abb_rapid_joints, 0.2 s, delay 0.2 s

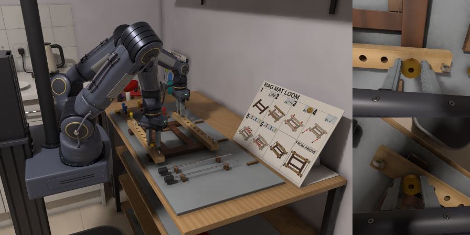R joints 17 33 39 128 -57 49 -151, 335 -133 83, 0 0 -100, -61 79 0, 27. L joints -36 64 -52 75 30 59 168, 575 137 82, 0 0 -100, 1 100 0, 29. Torso joints 514. Base. Camera -19 -1185 645, 37 85 -38, 92 -40 -1
T_ROB_R: MoveAbsJ [17.0,33.4,39.3,128.3,-57.0,48.9,-151.2], vmax, fine, tool0;
T_ROB_R: g_MoveTo 27.0;
T_ROB_L: MoveAbsJ [-35.6,64.2,-52.1,74.7,29.8,59.3,168.1], vmax, fine, tool0;
T_ROB_L: g_MoveTo 28.9;
Set_torso [513.7];
Set_base [0.0,0.0,0.0];

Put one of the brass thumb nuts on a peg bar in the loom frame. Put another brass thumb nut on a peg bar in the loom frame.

T_ROB_R: MoveAbsJ [16.9,33.8,38.8,128.5,-57.7,48.5,-150.7], vmax, fine, tool0;
T_ROB_R: g_MoveTo 17.7;
T_ROB_L: MoveAbsJ [-35.6,64.3,-52.0,74.8,29.9,59.0,168.0], vmax, fine, tool0;
T_ROB_L: g_MoveTo 17.7;
